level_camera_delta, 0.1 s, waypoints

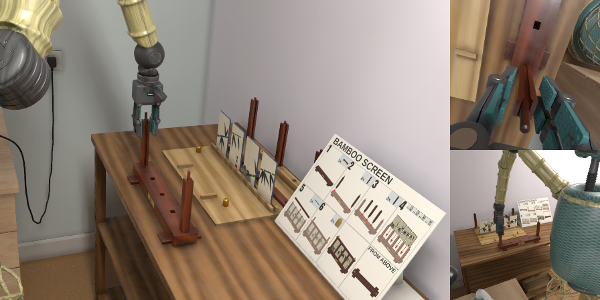R -173 685 1541, -1 100 0, -92 -1 -39, 34. Base. Camera 849, 4 43 90, 99 -10 0

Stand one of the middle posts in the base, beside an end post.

R500488500501499500512
